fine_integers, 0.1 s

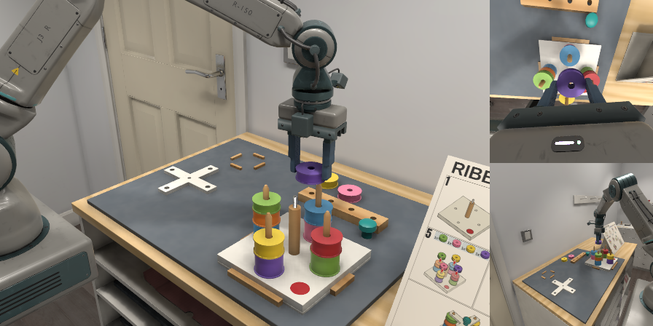R 499 -350 202, -1 -1 -100, 17 -99 1, 53. Base. Camera -144 -839 597, 63 65 -43, 71 -71 -3
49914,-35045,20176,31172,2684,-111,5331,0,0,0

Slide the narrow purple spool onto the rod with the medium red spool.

47392,-39771,20149,31156,2669,-115,4341,-3,-1,2
